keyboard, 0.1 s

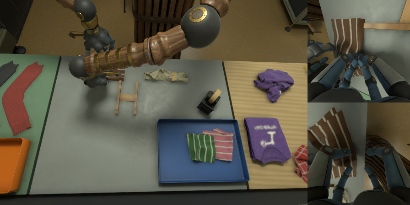R -227 756 576, 2 100 1, 71 -3 70, 71, tips 0 -46 179, 45 0 179, 0 45 179, -46 0 179. L -222 769 448, 1 91 40, 70 28 -65, 1, tips 0 7 180, 11 0 181, -2 -14 180, -10 -2 181. Base. Camera 800, 6 93 37, 100 -7 0

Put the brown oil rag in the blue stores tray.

R> x1 L> x1
